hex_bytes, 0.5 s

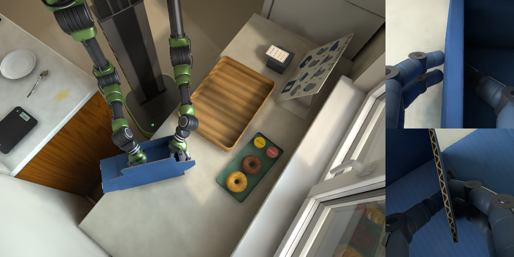R -319 1294 269, -13 85 -52, -97 0 23, 0, tips 0 -8 145, 12 5 146, -12 7 146. L -98 1285 309, 12 73 -67, -98 -2 -20, 10, tips 0 14 143, 12 -13 145, -12 -14 146. Base. Camera 2120, -3 93 37, 100 3 0

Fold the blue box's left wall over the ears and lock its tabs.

7FF8017FB800800800FFF80080080080080E8018008008007967F686780880B801FFF80082681E8008038038008267F8800800800
